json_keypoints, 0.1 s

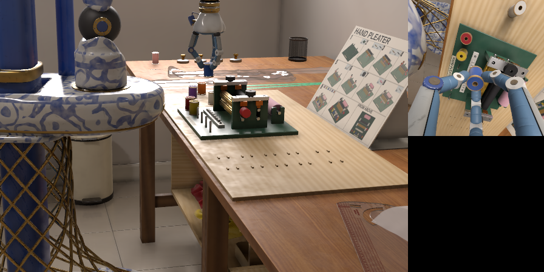R 355 123 970, 1 1 -100, 100 7 1, 23, tips 0 -21 146, 16 9 146, -17 10 145. Base. Camera 312 -1819 1338, 2 96 -29, 100 -1 2
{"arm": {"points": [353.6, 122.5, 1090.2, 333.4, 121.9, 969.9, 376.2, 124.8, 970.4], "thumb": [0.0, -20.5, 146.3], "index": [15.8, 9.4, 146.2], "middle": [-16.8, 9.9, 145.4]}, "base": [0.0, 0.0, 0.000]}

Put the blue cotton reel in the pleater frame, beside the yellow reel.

{"arm": {"points": [334.4, 81.1, 1062.1, 320.5, 80.5, 942.1, 348.4, 82.1, 942.1], "thumb": [0.0, -10.2, 142.1], "index": [3.6, -0.3, 139.2], "middle": [-6.1, 3.1, 140.2]}}
